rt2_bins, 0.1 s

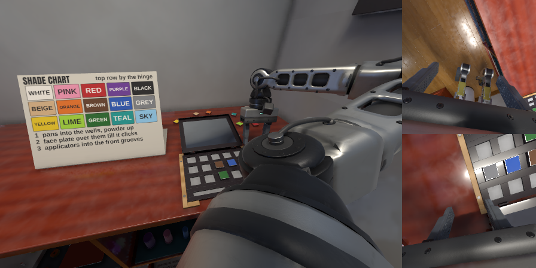R 107 -516 52, -13 19 -97, 81 58 0, 60. L 442 147 253, 0 0 -100, 0 -100 0, 110. Base. Head -60 34. Camera 84 -77 351, 41 -72 -57, -87 -50 0

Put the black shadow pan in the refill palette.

0 125 109 128 123 124 122 116 128 128 128 128 128 128 0 128 128 128 128 128
